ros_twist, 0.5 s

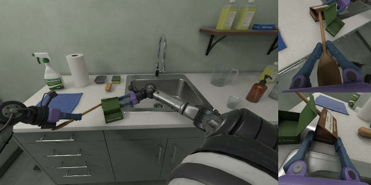R 579 -399 928, 64 69 -35, 73 -68 0, 60. L 560 -158 996, 1 -78 -62, -83 -35 42, 9. Camera 101 -66 1370, 57 -62 -54, -73 -68 0

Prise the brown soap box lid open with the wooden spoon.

right_twist: {linear: {x: 0.001, y: 0.000, z: 0.001}, angular: {x: 0.00, y: 0.00, z: 0.00}}
right_gripper: {position: 0.057}
left_twist: {linear: {x: 0.035, y: -0.053, z: 0.068}, angular: {x: -0.03, y: -0.01, z: 0.10}}
left_gripper: {position: 0.000}
